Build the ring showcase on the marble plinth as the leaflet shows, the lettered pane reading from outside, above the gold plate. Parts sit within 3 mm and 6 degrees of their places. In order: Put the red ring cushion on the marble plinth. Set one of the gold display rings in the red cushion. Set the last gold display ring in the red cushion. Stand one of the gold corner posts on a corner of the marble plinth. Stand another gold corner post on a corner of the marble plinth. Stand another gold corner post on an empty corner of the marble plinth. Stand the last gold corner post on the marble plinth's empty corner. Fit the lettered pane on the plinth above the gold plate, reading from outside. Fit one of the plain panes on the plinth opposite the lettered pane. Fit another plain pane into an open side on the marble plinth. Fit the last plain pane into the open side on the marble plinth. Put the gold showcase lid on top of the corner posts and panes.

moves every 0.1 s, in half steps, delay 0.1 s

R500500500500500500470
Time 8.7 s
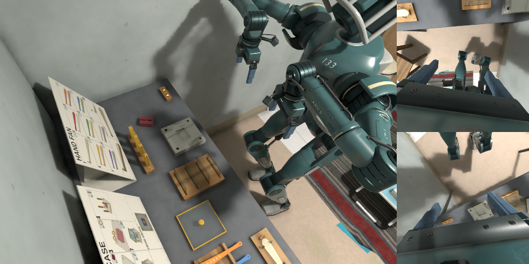C554 R553681457501600500524500403110e544637530 L575679393500600501477499597110e611634326

R500510500
R500526500
R500548500
R500566500
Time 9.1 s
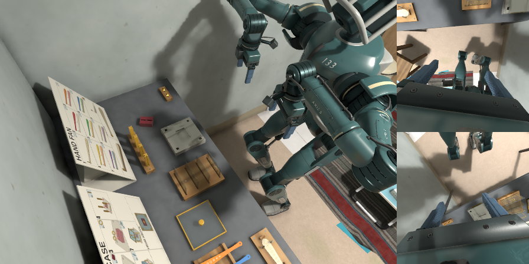C554 R553686457501600500524500403080e543640530 L575679393499600501477499597110e611634326

R499582499
R497594500
R499594501e496544501
R500588500e497536500
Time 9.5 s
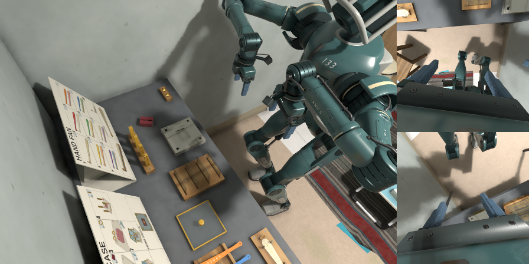C554 R553706457501600500524500403080e542650531 L575679393500600501477499597110e611634326

R500576500
R500562500
R500546500
R500534500
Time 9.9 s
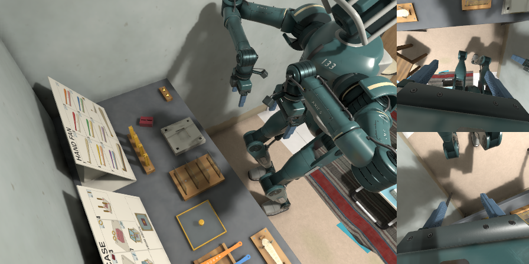C554 R553720457501600500524500403080e541657530 L575679393499600501477499597110e611634326

R500520500
R500508500
hold
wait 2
B502503501
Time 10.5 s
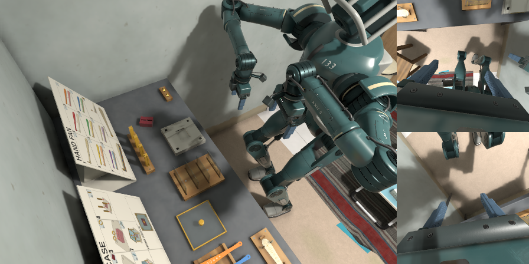C554 R553723457501600500524500403080e541658530 L575679393500600501477499597110e611634326

B506508502
B510514504
B514519506
B518524507
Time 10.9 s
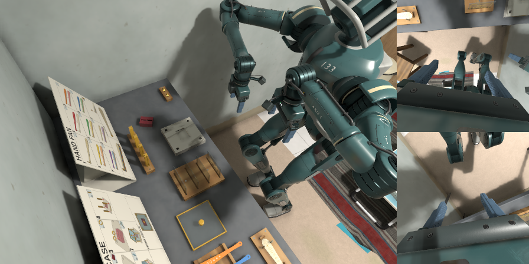C554 R550723449501600500525500403080e538658523 L573679386499600501475499597110e609634320

B520528507
B522530508
B524533510
B525535510
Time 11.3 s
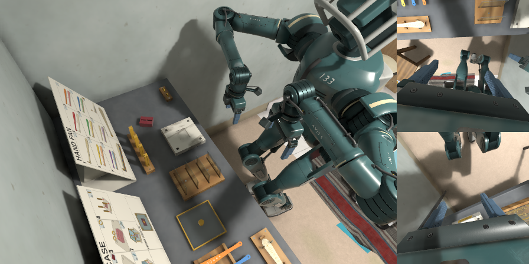C554 R543723429501600500528500404080e530658505 L568679366499600501473499596110e607634304

B526536510
B526535510
B525534510
B524533510
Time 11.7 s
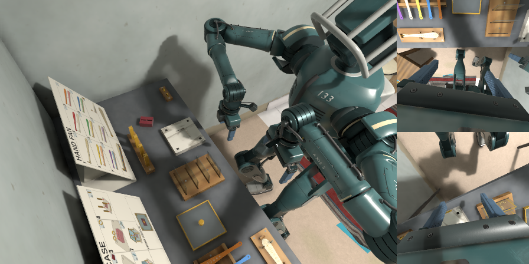C554 R538723410501600500530500405080e521658483 L564679348499600501470499595110e604634285

B522531509
B520527507
B517523506
B514519506
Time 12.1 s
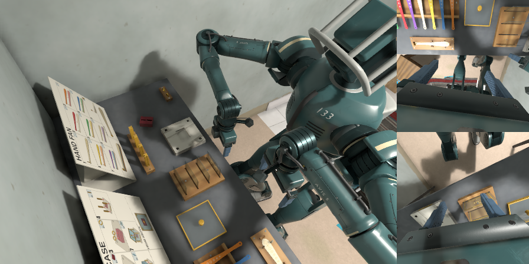C554 R533723394501600500533500405080e515658466 L561679332499600501468499595110e602634269

B510514504
B506508502
hold
hold
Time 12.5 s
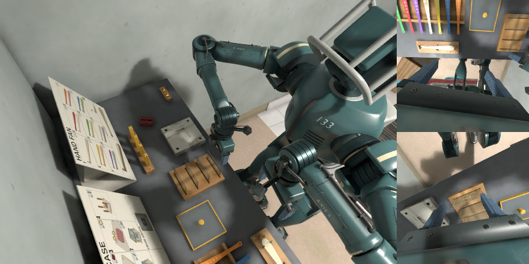C554 R532723388501600500533500406080e513658460 L560679327499600501467499594110e602634264

hold
hold
hold
R487492510500502500500
R471486519500506500500
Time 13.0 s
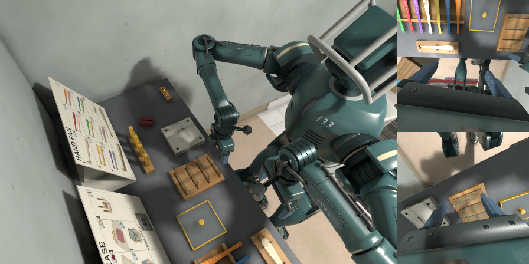C554 R531723389501600500533500406080e513658462 L560679327499600501467499594110e602634265

R450486531500516500500
R433490542500528500500
R421494553500546500500
R415498556500560500500
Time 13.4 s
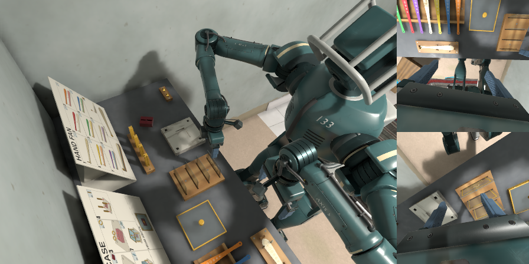C554 R517720398501600500511500401080e517657473 L560679327499600501467499594110e602634265

R414500555500568500500
R414502555500570500500
R415502556501570501500
R415504556501570501500e512496524
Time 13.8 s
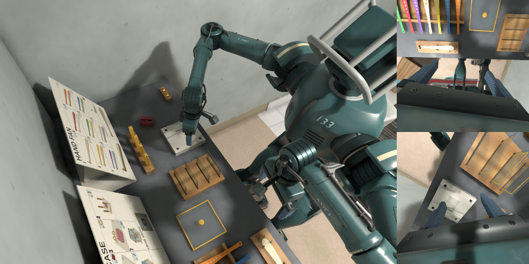C554 R498720411501600500459500409080e521657482 L560679327499600501467499594110e602634265

R415506556499570501500e509494519
R417506555499568501500
R414510555501570501500
R415514553501570501500
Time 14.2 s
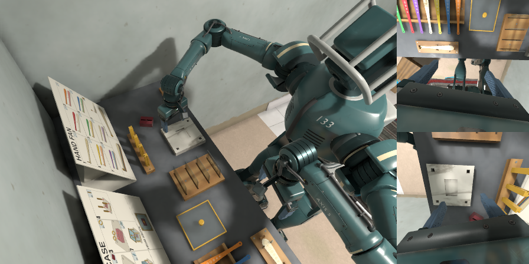C554 R481722422501600499422500437080e522657484 L560679327499600501467499594110e602634265

R417518552500568500500
R420524552499566501500
R424532548500556503500
R431540544501544501500
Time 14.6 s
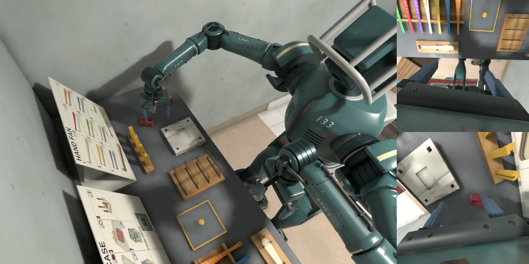C554 R461727435500600499401500489080e520660481 L560679327499600501467499594110e602634265

R448546533501528501500
R467548518501514501500
R484542507
R496530501
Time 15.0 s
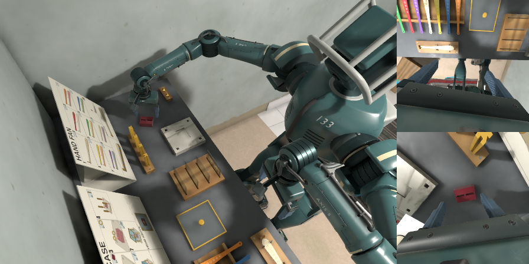C554 R454736441500600500400500504080e518665475 L560679327499600501467499594110e602634265

R500516500
hold
hold
hold
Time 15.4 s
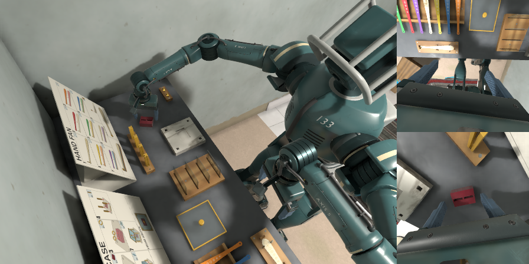C554 R453739441500600500400500503080e518666474 L560679327499600501467499594110e602634265

R499518499
R497534497499500499500
R499536499
R500526500
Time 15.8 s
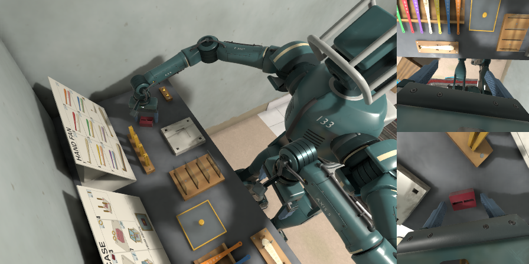C554 R453746440501600500400501503080e517668472 L560679327499600501467499594110e602634265

R500514500
hold
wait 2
R500500500500500500471
hold
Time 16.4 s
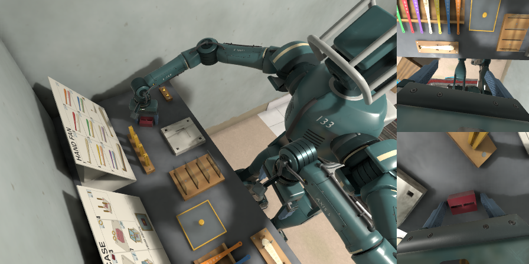C554 R453747440501600500400501503080e517669472 L560679327499600501467499594110e602634265

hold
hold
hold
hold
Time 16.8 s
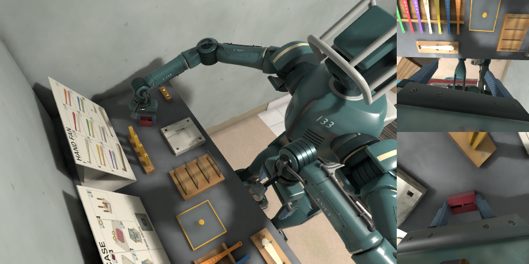C554 R453747440501600500400501503056e517669472 L560679327499600501467499594110e602634265

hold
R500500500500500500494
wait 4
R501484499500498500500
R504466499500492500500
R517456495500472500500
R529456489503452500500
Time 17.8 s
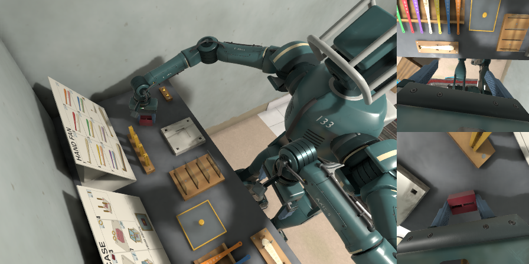C554 R455741440500600500400500493056e518666475 L560679327499600501467499594110e602634265

R537466487503442500500
R539478485501436499500
R539486485501434499500e507484519
R539490485503434500500
